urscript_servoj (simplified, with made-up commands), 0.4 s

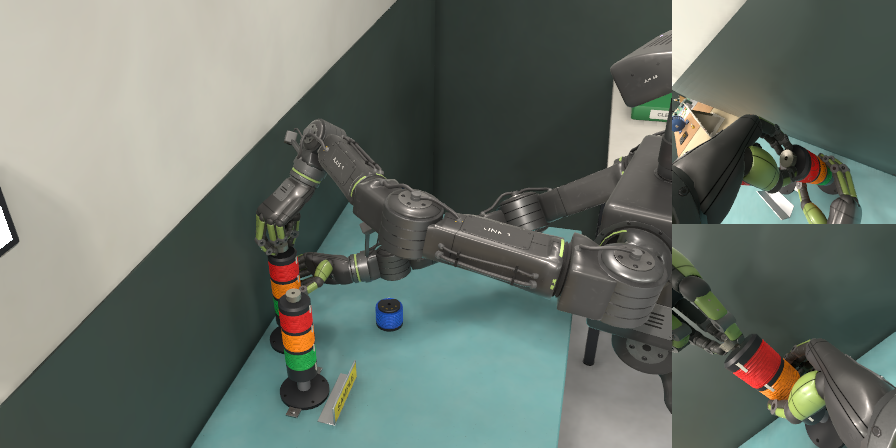R joints 58 -9 -69 47 -27 -20 162, 665 217 937, 34 92 -20, 94 -34 0, 50, tips 15 15 124, 20 79 125, 4 80 126, -13 79 122, -28 88 110. L joints 100 14 -94 49 61 -99 94, 664 219 1043, 1 1 -100, -44 -90 -1, 23, tips 15 -27 124, 24 -65 125, 6 -65 125, -10 -40 66, -21 -40 59. Torso joints 402. Base. Camera -76 1110 1798, 48 -70 -53, -85 -53 -6
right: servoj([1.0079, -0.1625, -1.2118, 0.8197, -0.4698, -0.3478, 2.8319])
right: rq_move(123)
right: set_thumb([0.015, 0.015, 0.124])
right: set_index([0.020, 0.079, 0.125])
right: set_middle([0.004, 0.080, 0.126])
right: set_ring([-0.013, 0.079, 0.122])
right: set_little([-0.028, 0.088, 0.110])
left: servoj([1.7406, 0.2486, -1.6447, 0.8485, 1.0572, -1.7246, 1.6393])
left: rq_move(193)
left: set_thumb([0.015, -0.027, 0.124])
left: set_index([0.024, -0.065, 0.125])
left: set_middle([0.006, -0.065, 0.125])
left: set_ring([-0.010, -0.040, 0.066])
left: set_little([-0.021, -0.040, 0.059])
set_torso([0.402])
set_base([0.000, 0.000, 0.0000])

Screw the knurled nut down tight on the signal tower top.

right: servoj([1.0071, -0.1630, -1.2102, 0.8181, -0.4709, -0.3462, 2.8338])
right: rq_move(163)
right: set_thumb([0.016, 0.055, 0.111])
right: set_index([0.020, 0.057, 0.121])
right: set_middle([0.004, 0.067, 0.122])
right: set_ring([-0.012, 0.074, 0.121])
left: servoj([1.7434, 0.4942, -1.6099, 1.1807, 1.0914, -1.4182, 1.1867])
left: rq_move(252)
left: set_thumb([0.017, -0.047, 0.118])
left: set_index([0.022, -0.055, 0.122])
left: set_middle([0.006, -0.056, 0.122])
left: set_ring([-0.010, -0.040, 0.063])
left: set_little([-0.021, -0.040, 0.056])
set_base([0.000, 0.000, 0.0002])
